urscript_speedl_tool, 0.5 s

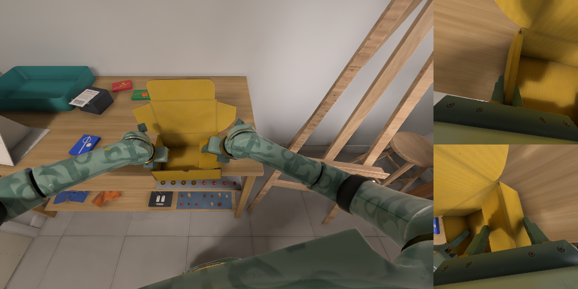R -10 529 365, -39 83 40, 91 42 0, 72. L -220 564 362, -1 91 42, 100 0 1, 9. Base. Head -13 53. Camera 587, 0 80 61, 100 0 0

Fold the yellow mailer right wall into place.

speedl(in_tool([-0.009, 0.020, 0.018, -0.58, 0.07, -0.28]), a=5) # right
rq_move(135) # right
speedl(in_tool([0.000, 0.000, 0.000, 0.00, 0.00, 0.00]), a=5) # left
rq_move(255) # left
set_base([0.000, 0.000, 0.000])
set_head([0.00, 0.00])
